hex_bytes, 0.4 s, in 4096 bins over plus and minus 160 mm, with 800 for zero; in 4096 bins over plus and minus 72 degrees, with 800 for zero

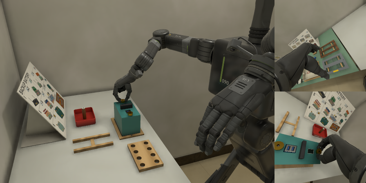R -75 506 994, -1 100 -2, -100 -1 5, 15, tips 12 31 123, 23 61 125, 6 61 125, -10 43 56, -22 41 51. L 182 288 394, 0 100 0, 91 0 42, 96, tips 15 12 123, 21 -106 124, 4 -106 125, -13 -107 122, -28 -104 102. Base. Camera 627, 0 42 91, 100 0 0

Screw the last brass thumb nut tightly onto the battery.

7FF8107FE7FA80D786FEB7E879C83D81283F8187FA82F8248008008008008008008028037FF800800800000800800800800800800800800800800800800800800800800800800
